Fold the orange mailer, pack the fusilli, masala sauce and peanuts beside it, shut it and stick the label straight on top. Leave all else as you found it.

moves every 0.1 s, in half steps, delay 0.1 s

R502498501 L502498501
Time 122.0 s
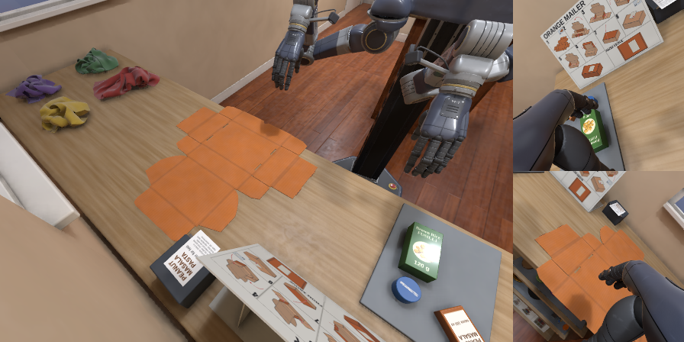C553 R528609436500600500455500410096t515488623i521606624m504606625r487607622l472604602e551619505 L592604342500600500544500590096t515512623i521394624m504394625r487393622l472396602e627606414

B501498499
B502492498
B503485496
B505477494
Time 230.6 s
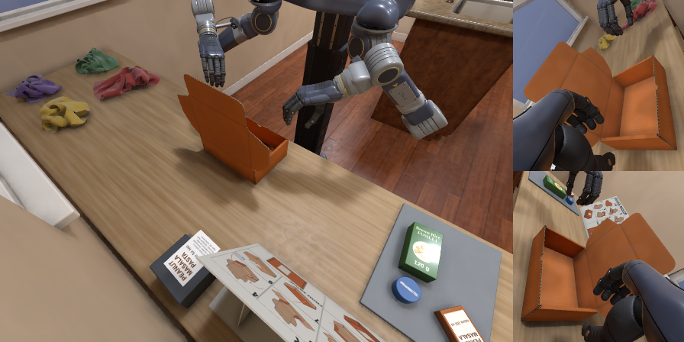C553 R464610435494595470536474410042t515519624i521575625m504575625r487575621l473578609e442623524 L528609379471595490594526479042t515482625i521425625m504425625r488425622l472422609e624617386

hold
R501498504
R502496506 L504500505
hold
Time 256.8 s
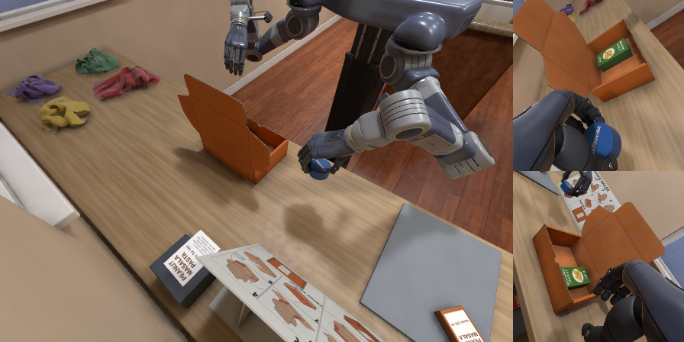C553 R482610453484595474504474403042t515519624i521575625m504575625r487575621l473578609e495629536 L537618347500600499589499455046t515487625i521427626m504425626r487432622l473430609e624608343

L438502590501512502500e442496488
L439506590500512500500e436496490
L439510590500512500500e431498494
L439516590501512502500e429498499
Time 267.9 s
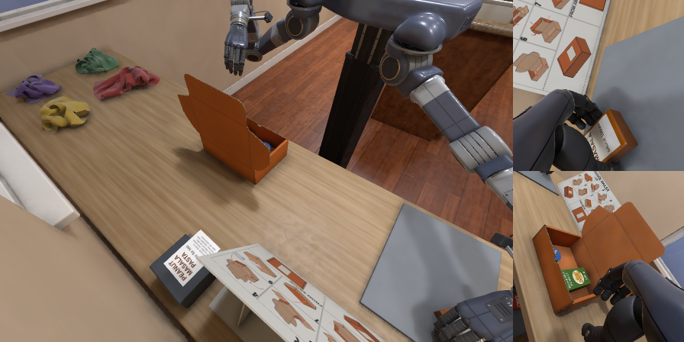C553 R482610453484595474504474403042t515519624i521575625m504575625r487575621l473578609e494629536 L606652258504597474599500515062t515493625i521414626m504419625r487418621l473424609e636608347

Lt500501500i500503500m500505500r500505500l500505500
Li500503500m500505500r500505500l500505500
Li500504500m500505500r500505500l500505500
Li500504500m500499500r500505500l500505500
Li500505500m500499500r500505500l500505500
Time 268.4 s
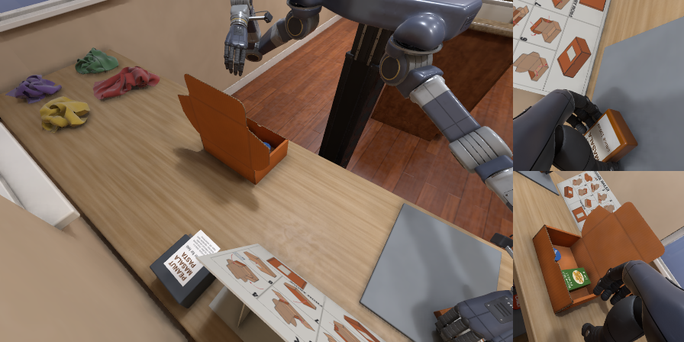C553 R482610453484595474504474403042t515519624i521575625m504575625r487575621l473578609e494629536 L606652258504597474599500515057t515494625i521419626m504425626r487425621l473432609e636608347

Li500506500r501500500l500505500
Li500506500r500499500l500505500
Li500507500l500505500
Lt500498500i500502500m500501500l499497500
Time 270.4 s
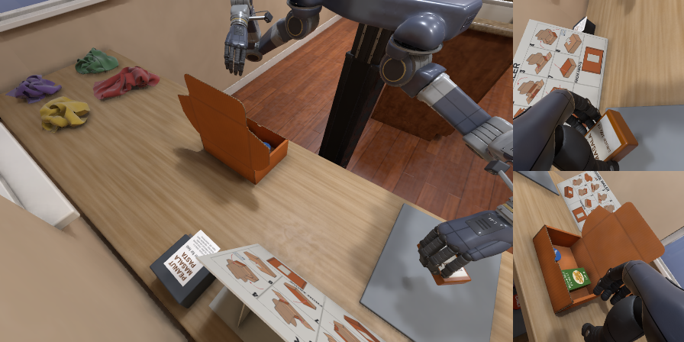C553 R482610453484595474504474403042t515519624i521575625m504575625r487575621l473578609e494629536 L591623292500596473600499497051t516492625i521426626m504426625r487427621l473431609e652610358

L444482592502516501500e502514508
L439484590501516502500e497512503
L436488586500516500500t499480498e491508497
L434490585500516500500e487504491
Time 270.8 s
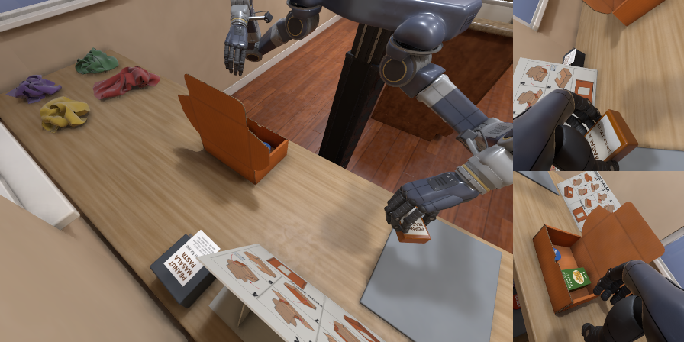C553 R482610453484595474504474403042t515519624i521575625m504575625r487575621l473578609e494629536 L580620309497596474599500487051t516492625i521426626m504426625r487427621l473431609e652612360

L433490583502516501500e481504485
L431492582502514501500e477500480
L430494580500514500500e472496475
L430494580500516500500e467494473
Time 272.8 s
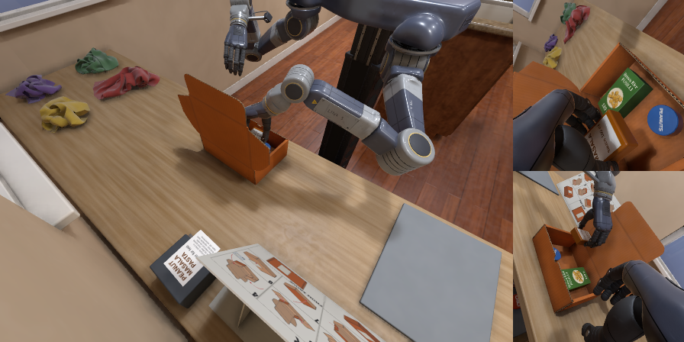C553 R481610453484595474504474403042t515519624i521575625m504575625r487575621l473578609e494629536 L492627383484597480576500435051t515492625i521426626m504426625r487427621l473431609e583604343

hold
L504498499
hold
L502512499
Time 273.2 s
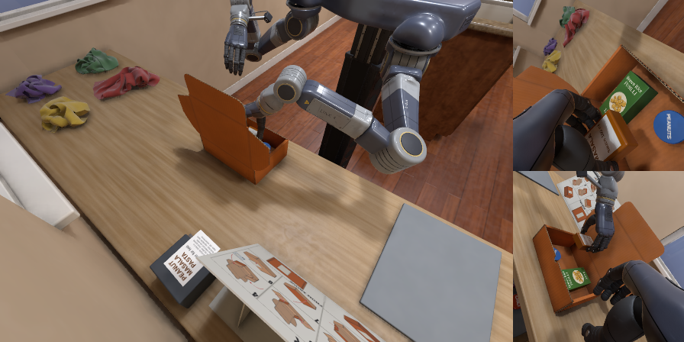C553 R481610453484595474504474404042t515519624i521575625m504575625r487575621l473578609e494629536 L491627383483597481576500434051t515492625i521426626m504426625r487427621l473431609e582604343

L504540499
L504560499e516528504
L502566501
L502566499
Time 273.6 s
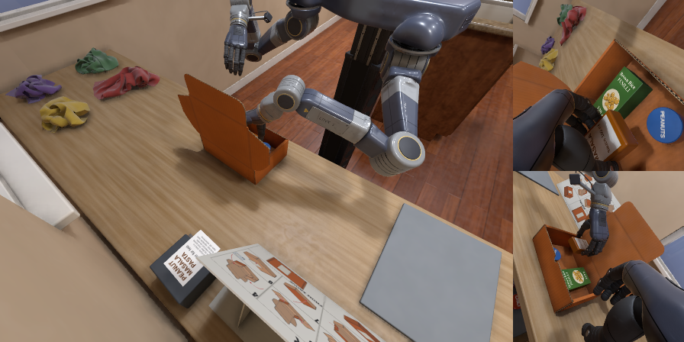C553 R481610453484595474504474404042t515519624i521575625m504575625r487575621l473578609e494629536 L491637383483597481576500435051t515492625i521426626m504426625r487427621l473431609e585610344

L502566501t499480498r501501500
L502556501
L502544501
L504528499
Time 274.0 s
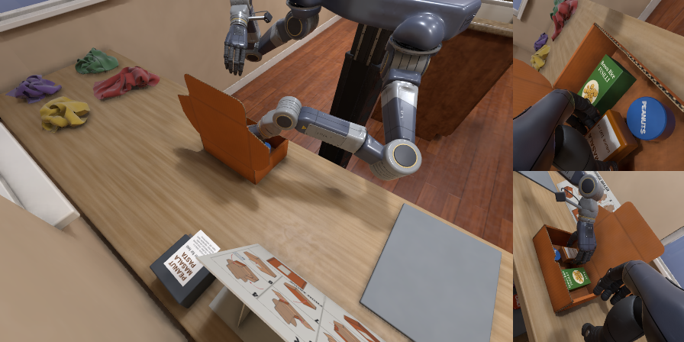C553 R481610453484595474504474404042t515519624i521575625m504575625r487575621l473578609e494629536 L491651383483597481576500434051t514492625i521426626m504426625r488426622l473431609e588617346

hold
L502500499
hold
hold
hold
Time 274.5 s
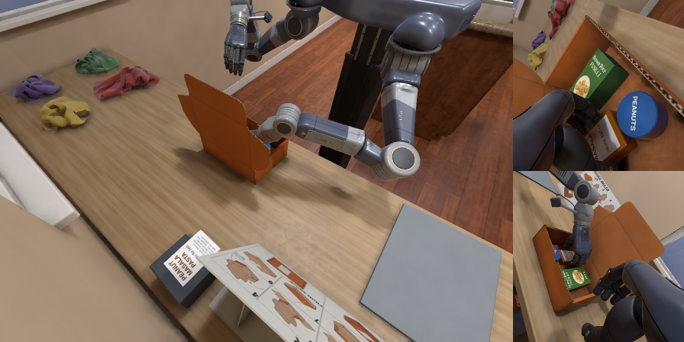C553 R481610453484595474504474404042t515519624i521575625m504575625r487575621l473578609e494629536 L491653383483597481576500434051t514492625i521426626m504426625r488426622l473431609e588618347

hold
L504498499
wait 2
Lt501480498i500512497r500502500
hold
L502500501t501485499i500509498m500505499
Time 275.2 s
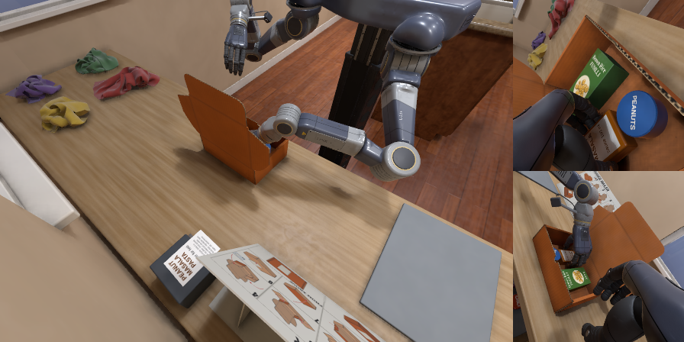C553 R481610453484595474504474404042t515519624i521575625m504575625r487575621l473578609e494629536 L491653383483597481576500434051t514492625i521426626m504426625r488426622l473431609e588618347

Lt500495500i500503500m500502500r500501500
Lt500501500i500499500m500499500r500499500l500499500
Lt500502500i500498500m500498500r500497500l500497500
Lt500503500i500497500m500496500r500496500l500496500
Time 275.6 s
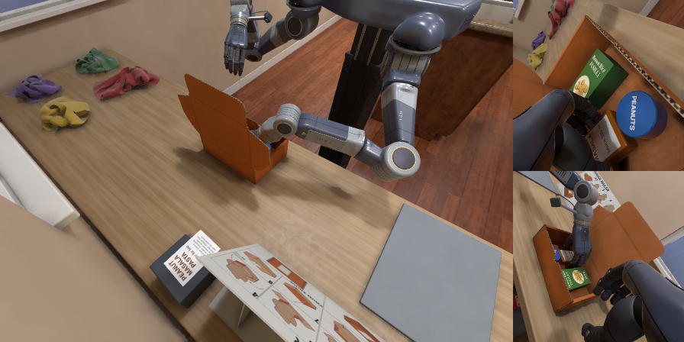C553 R481610453484595474504474404042t515519624i521575625m504575625r487575621l473578609e494629536 L491654383483597481576500434055t515494624i521424626m504425625r488425622l473430609e588618347

Lt500504500i500496500m500495500r500495500l500495500
Lt500508500i500486500m500487500r500486500l500482500
Lt500503500m500487500r500488500l500481499
Lt500498500m501488500
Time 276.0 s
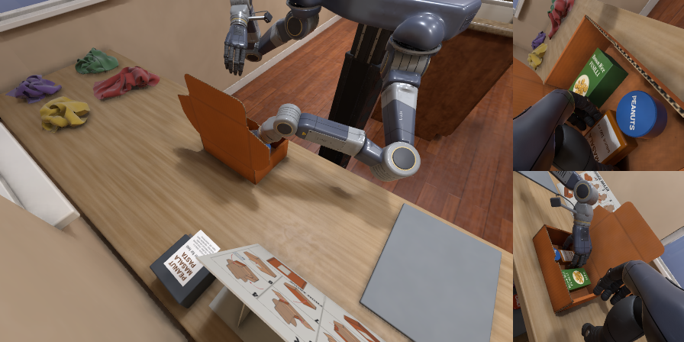C553 R481610453484595474504474404042t515519624i521575625m504575625r487575621l473578609e494629536 L491654383483597481576500435073t515501625i521412626m503414626r487413622l472412610e588618347

Lt500495500i500498499m501492499
hold
hold
L502494499m500499500
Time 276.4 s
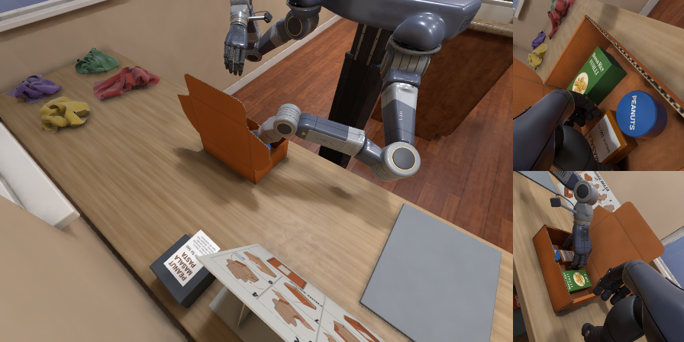C553 R481610453484595474504474404042t515519624i521575625m504575625r487575621l473578609e494629536 L491654383483597481576500435073t515496625i521411625m504407625r487410622l473410609e588618347

L502470501m500501500e493478492
L502440501m500503500
L502420501m500504500
L504410501500498500500
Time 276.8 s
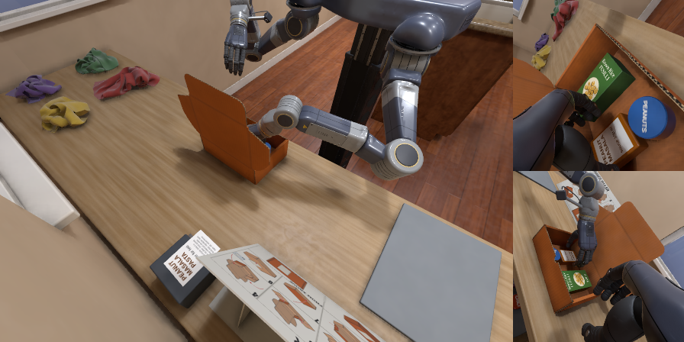C553 R481610453484595474504474404042t515519624i521575625m504575625r487575621l473578609e494629536 L491642383483597481576500435071t515496625i521410625m504409625r487410622l473410609e586612344

L520410504503494503500e502456485
L540418507508488506500
L561438507513482509500
L576456508516478510500
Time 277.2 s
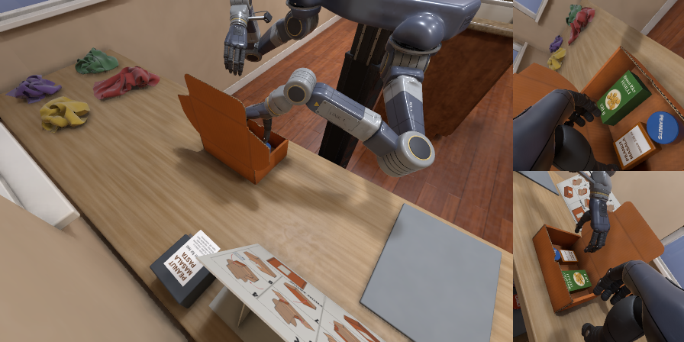C553 R481610453484595474504474404042t515519624i521575625m504575625r487575621l473578609e494629536 L498625384480597484581507442071t515496625i521410625m504410625r487410622l473410609e591606341

L581464511516476512500
L579466512516476512500
L570470510515478508500e564516504
L554476506511484507500e552508505
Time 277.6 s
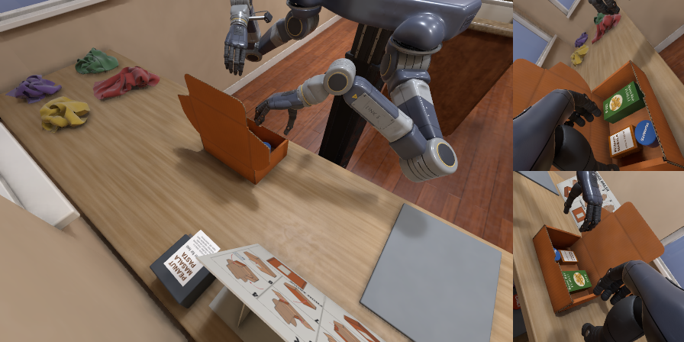C553 R482610453484595474504474404042t515519624i521575625m504575625r487575621l473578609e494629536 L515618387474596492589520458071t515496625i521410625m504410625r487410622l473410609e607611342

L531488505506492505500
hold
hold
hold
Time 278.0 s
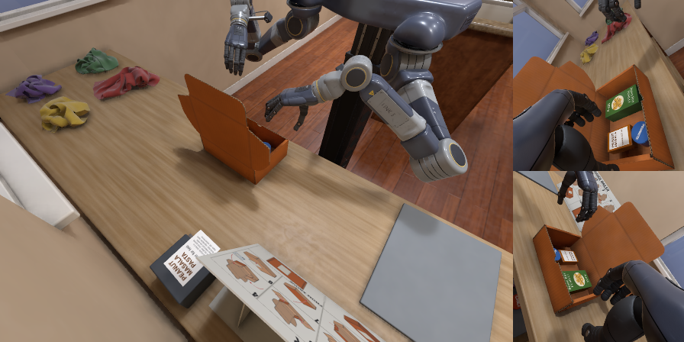C553 R481610453484595474504474404042t515519624i521575625m504575625r487575621l473578609e495629536 L518616387472596493590523462071t515496625i521410625m504410625r487410622l473410609e611612342

R502498501
R502488501e498490501 L502488501e498488499
R502472501e498474501 L502472501e498474499
R502458501e498460499 L502460501e498460499
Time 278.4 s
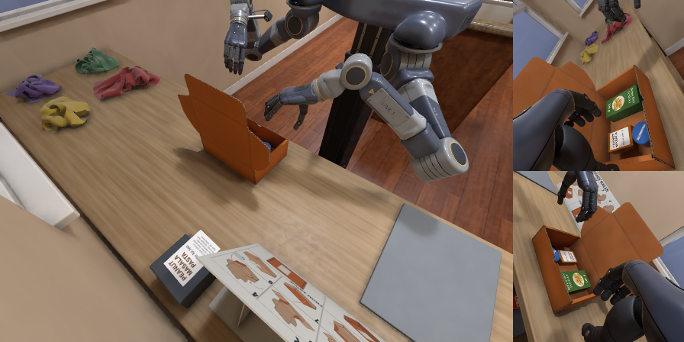C553 R481607453484595474504474404042t515519624i521575625m504575625r487575621l473578609e494626536 L518613387472596493590523462071t515496625i521410625m504410625r487410622l473410609e611609342

R502450501e493452498 L502452501e495454497
R502452501e494454500 L502452499e495456497
R502458499e498460499 L502458499e496460499
R502462499e502462499 L502462499e498462501
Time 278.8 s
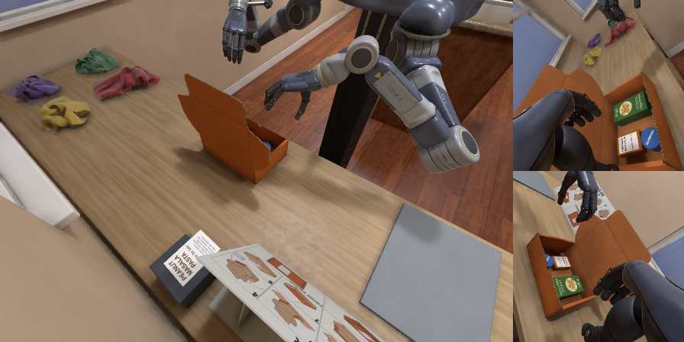C553 R481598453484595474504474404042t515519624i521575625m504575625r487575621l473578609e493618536 L518604387472596493590523462071t515496625i521410625m504410625r487410622l473410609e610602341

R502472501e508472500 L502470501e503468503
R502486501e510486499 L502486501e503482503
hold
hold
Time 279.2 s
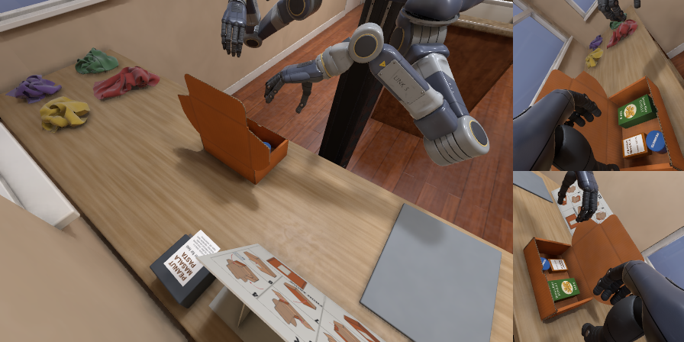C553 R482593453484595474504474404042t515519624i521575625m504575625r487575621l473578609e495612536 L519600387472596493590523462071t515496625i521410625m504410625r487410622l473410609e611595342

hold
hold
hold
B495494505
B487483514
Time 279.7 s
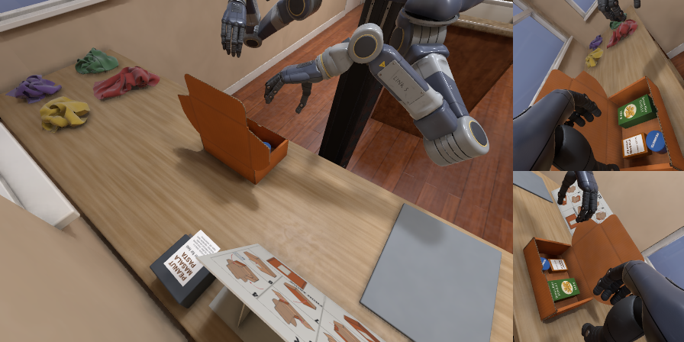C553 R481593453484595474504474403042t515519624i521575625m504575625r487575621l473578609e494612537 L518600387472596493590523462071t515496625i521410625m504410625r487410622l473410609e611595343

B478471524
B472462530
B467456535
B466453537
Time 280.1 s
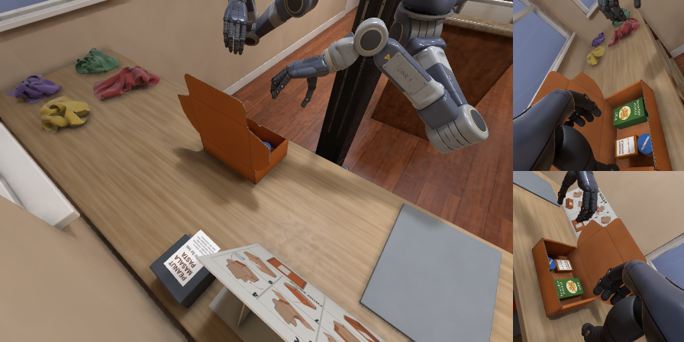C553 R483593462486595473511474404042t515519624i521575625m504575625r487575621l473578609e488612548 L525599399473596491592523469071t515496625i521410625m504410625r487410622l473410609e621595365

B468455536
B472461531
B477470524
B485480516
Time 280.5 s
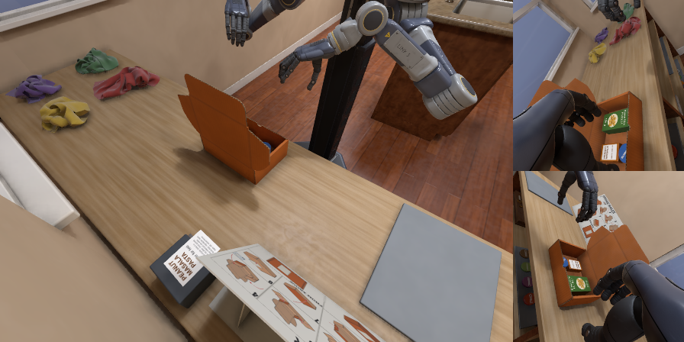C553 R482593474489595471521474406042t515519624i521575625m504575625r487575621l473578609e479612559 L530599416474596488595523479071t515496625i521410625m504410625r487410622l473410609e630595390

hold
hold
hold
hold
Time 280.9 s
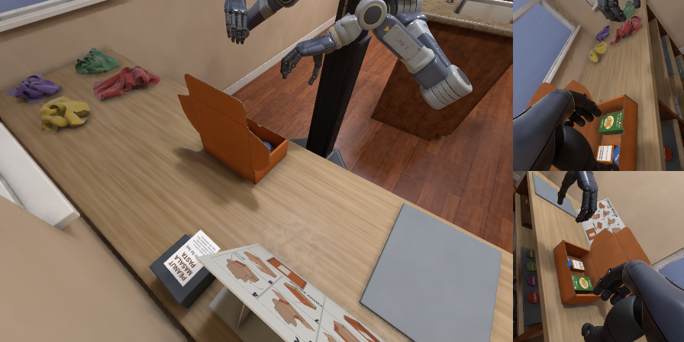C553 R482593476490595471523474406042t515519624i521575625m504575625r487575621l473578609e478612560 L531600419474596488595523481071t515496625i521410625m504410625r487410622l473410609e631596393

hold
hold
hold
hold
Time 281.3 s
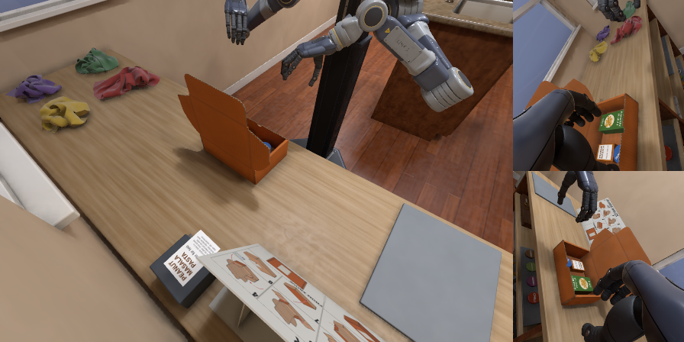C553 R482593476489595471523474406042t515519624i521575625m504575625r487575621l473578609e478612560 L531599419474596487595523481071t515496625i521410625m504410625r487410622l473410609e631595393

hold
hold
R501490468498508499500t500505500i500496500m500496500r500496500l500497500 L497484476511492503500t500496500i500506501m500504501r500504500l499503500
R499480435497516497500m500495500l500496500 L494470452523484506500t500489500i500513501m500512501r500512500l499511500
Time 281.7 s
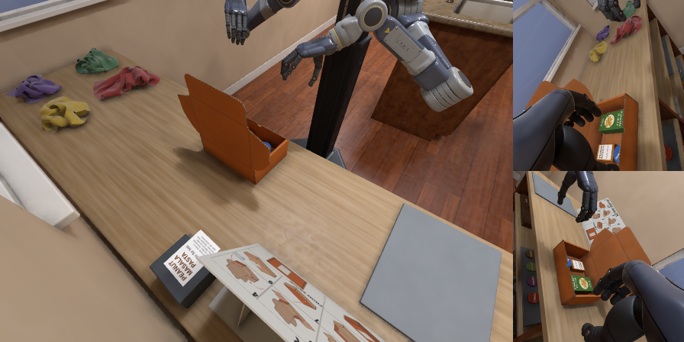C553 R482593475489595471522474406042t515519624i521575625m504575625r487575621l473578609e477611558 L531599418474596488595523481071t515496625i521411625m504410625r487411622l473410609e631596393

R498476413496520495500i500495500r500496500 L492466438527480506500t500489500i500513500m500512500
R497474403494524495500t500509498i500496499l499497500 L492468433529478506500t500489500i500511500m500512500r500512500l500507499
R496472399493524496500t500501500i500499500 L493470435530480508500t500492500m500506500r500505500
R497472401493524496500t500507498i500497499m500497499 L492472438528480508500t500498500i500503500m500504500r500504500l500504500e500502500
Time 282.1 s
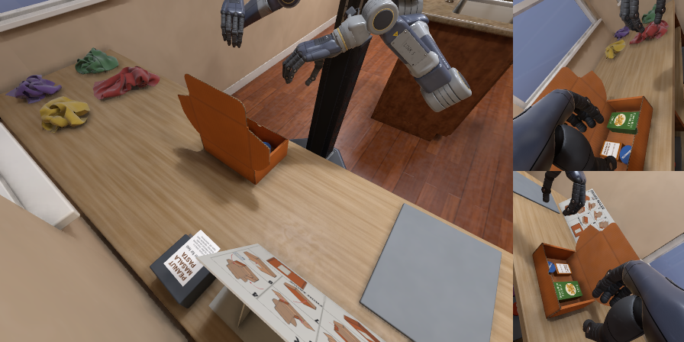C553 R481588458489595470508471405031t515525624i521570625m504570625r487571621l473574609e468603548 L529593407471596503596529499046t515485625i521424626m504423625r487423622l473421609e631596393

R499472400493524496500t500496501i500501501m500499500 L491476436527478506500t500497500e497496497
R499470400493526496500t500497501 L490482434527478506500t500496499i500503499m500503499e493498498
R497472401493526498500 L490488432527480506500t500498500i500500499m500501500
R496472399493524498500m500501500e494452412 L490494432527480506500
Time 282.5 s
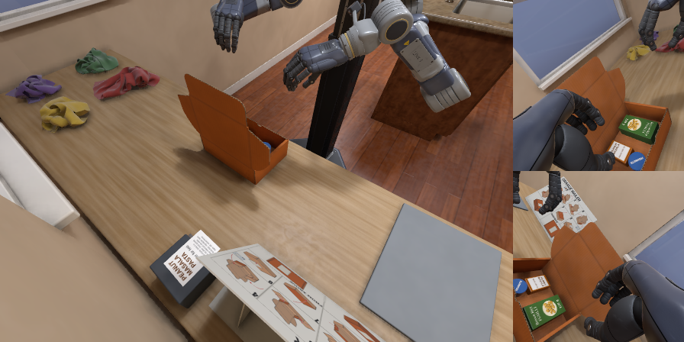C553 R480581433486594469487467407030t515525624i521570626m504569625r487571621l472573609e461590524 L526587391464591520592531524035t515479624i521429625m504428625r488427622l473425609e630596393

R496472399493524496500e502454411 L490496432529480506500i500499500
R497472401491526497500e512460410 L490498432529478506500
R497472403491526499500e521462410 L490502432527478506500
R497472401491524499500e528462412 L490504432527478506500
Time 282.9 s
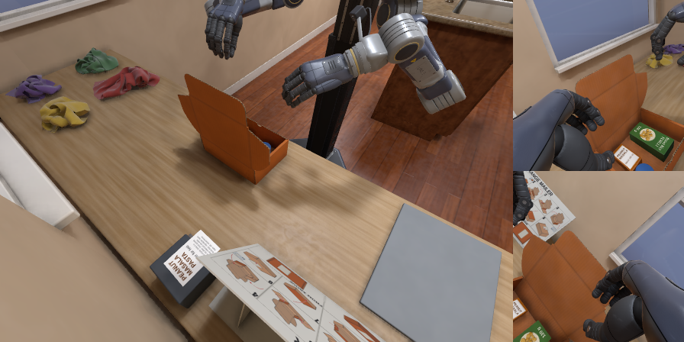C553 R478576410482593467469463412031t515524625i521570626m504570625r487571621l472573609e463580505 L523587375456583533585527544037t515479625i521428625m504428625r488427622l473425609e627597392

R495472401491524499500e535460414 L490508434527480506500
R496472403491524499500 L490512434527480506500
R497476415493522498500 L489518436528478504500
R496480432494518500500 L490522438528478504500
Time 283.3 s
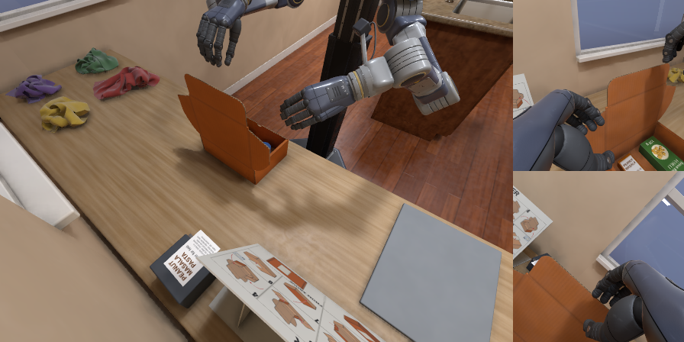C553 R477570388478591466454459421031t515524625i521570626m504570625r487571621l472573609e471572487 L520589360447573543576519562037t515479625i521428625m504428625r488427622l473425609e622598392

R497488463 L491528442526480504500
R498494492498504501500 L491532444526480504500e479500498
R497498505 L490530447526480504500e477498499
L490526453522480504500e476498497
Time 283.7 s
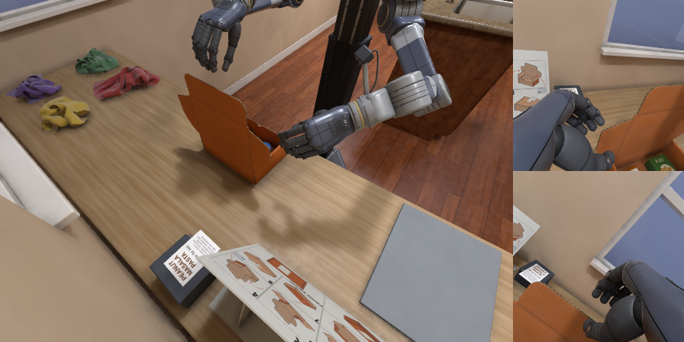C553 R477568381476591466449458425031t515524625i521570626m504570625r487571621l472573609e474569483 L518595347438561549565506576037t515479625i521428625m504428625r488427622l473425609e618598391

L494518473513488502500e485498498
hold
hold
hold
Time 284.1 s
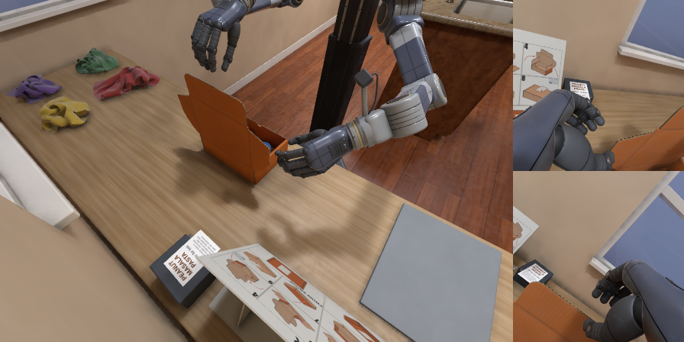C553 R476568381476591466449458425031t515524625i521570626m504570625r487571621l472573609e474569483 L516598341433556550560500580037t515479625i521428625m504428625r488427622l473425609e616598391

L501498504
hold
hold
R497500505
hold
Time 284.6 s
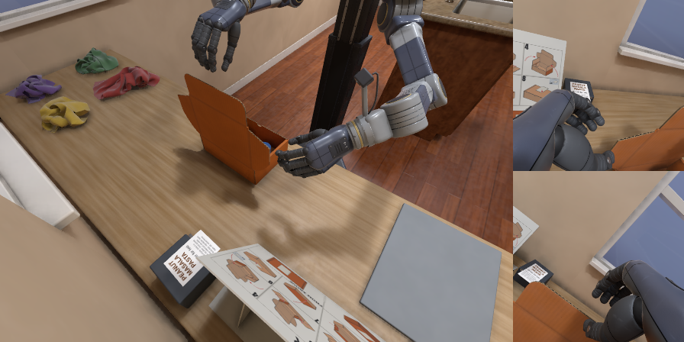C553 R476568381476591466449458425031t515524625i521570626m504570625r487571621l472573609e474570483 L516598341433556549560500580037t515479625i521428625m504428625r488427622l473425609e616598391

R499498504
hold
hold
R494528494
R489556485
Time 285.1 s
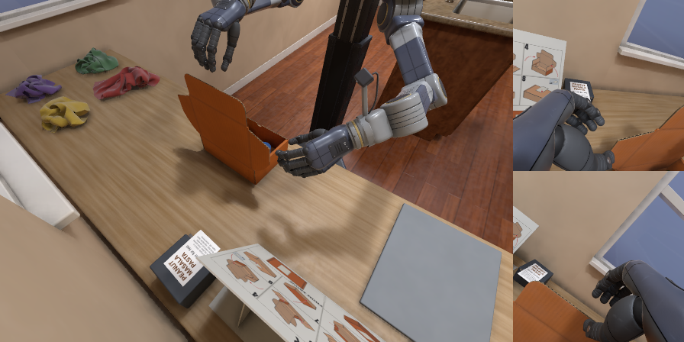C553 R476570380476591466449458425031t515524625i521570626m504570625r487571621l472573609e474571483 L516598341433556549560500580037t515479625i521428625m504428625r488427622l473425609e616598391

R490566488
R495558497e497534509
R499534502e496516507
hold
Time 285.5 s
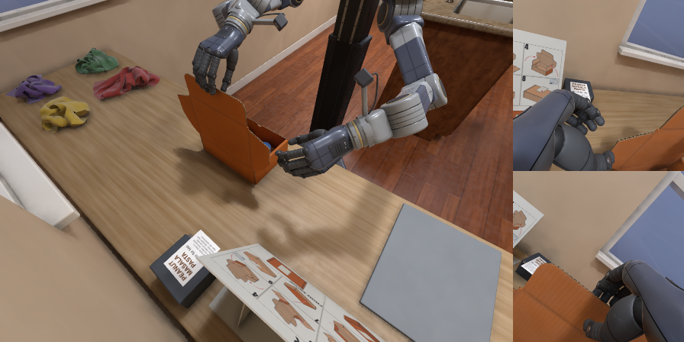C553 R474583378476591466449458425031t515524625i521570626m504570625r487571621l472573609e473578484 L516599341434556549560500580037t515479625i521428625m504428625r488427622l473425609e616598391

hold
hold
Rt500505500i500495500m500496500r500496500l500495500
Rt500506500i500494500m500495500
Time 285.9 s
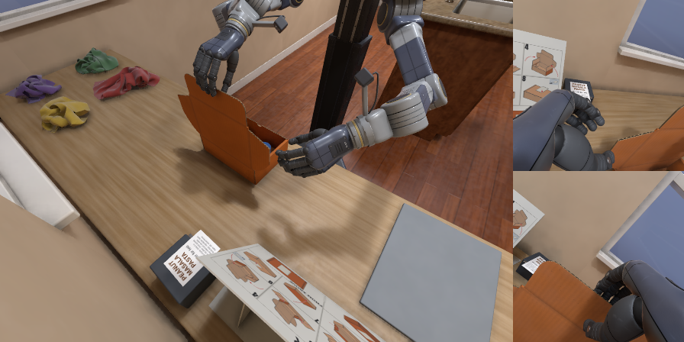C553 R474582378476591466449458425030t515525625i521569626m504569625r487570621l472572609e473577484 L516598341433556549560500580037t515479625i521428625m504428625r488427622l473425609e616598391

Ri500494500r500496500l500495500
Rt500505500i500494500m500495500r500496500l500494500
Rt500504500i500494500m500495500r500496500l500494500
Rt500505500i500493500m500495500r500496500l500494500
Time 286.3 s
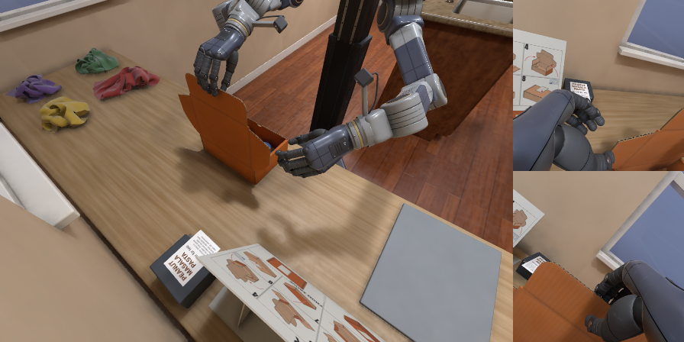C553 R474582378476591466449458425015t515532625i521562626m504563625r487564621l472564609e473577484 L516598341434556549560500580037t515479625i521428625m504428625r488427622l473425609e616598391

Rt500505500i500493499m500495500r500496500l500494500
Rt500505500i500493499m500495500r500496500l500494500
Rt500505500i500493500m500495500r500496500l500494500
Rt500505500m500495500r500495500l501495500
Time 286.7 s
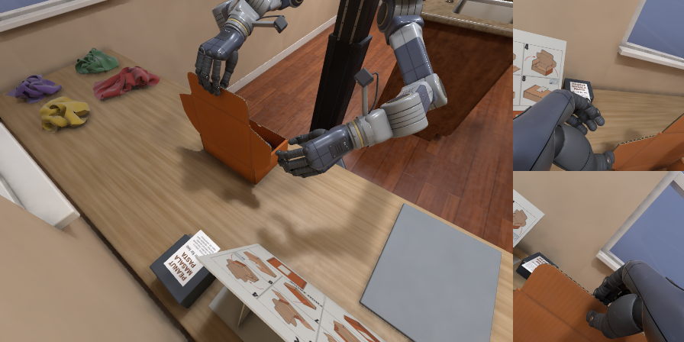C553 R474582378476591466449458425004t515537625i521555626m504556625r487559621l472556610e473577484 L516598341434556549560500580037t515479625i521428625m504428625r488427622l473425609e616598391

Rt500500499i500500499m500495500r500495500
Rt500504499i500495499m500499500r500493500l500495500
Rt502520493i499486495m501497498r500491500l500495500
Rt504535484i498479492m501494496l501497499
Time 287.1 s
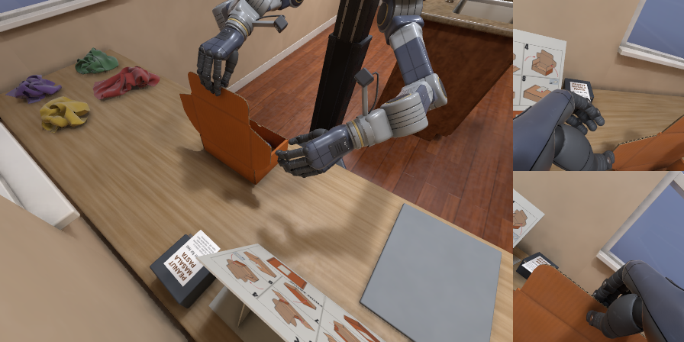C553 R474582378476591466449458425002t515536625i521554627m504553625r487553622l472553610e473577484 L516598341433556549560500580037t515479625i521428625m504428625r488427622l473425609e616598391

R500500506498500501500t506544474i497473486m501491494l502497499
R505502511493500504500i497476488m500493496r502494497l501498499
R513506521486500508500t505543474r502493497
R523512533483500512500t505542475m500492496
